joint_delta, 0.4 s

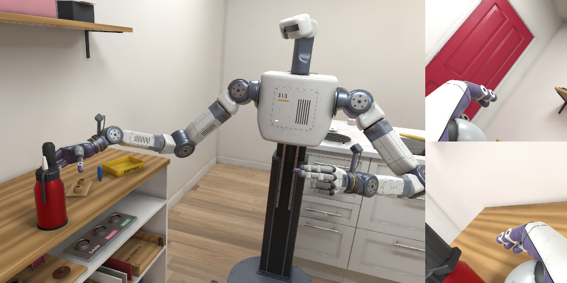R joints 14 41 28 74 49 -37 54, 615 -665 137, 87 31 -39, 34 -94 0, 96, tips 15 -12 123, 21 106 124, 4 106 125, -13 107 122, -28 104 102. L joints 18 43 -35 117 36 2 82, 526 66 231, 18 -98 1, -91 -17 -38, 96, tips 15 12 123, 23 -105 124, 6 -106 125, -10 -40 67, -22 -39 60. Torso joints 723. Base. Camera 1361 81 546, -91 -29 -29, -32 94 6

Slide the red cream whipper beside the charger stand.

R549478462458469525498499t500503501i500497501m500497500r500497500l500498501 L530526512530474411471466t500478501i501523501m500521500r500499500l500500500
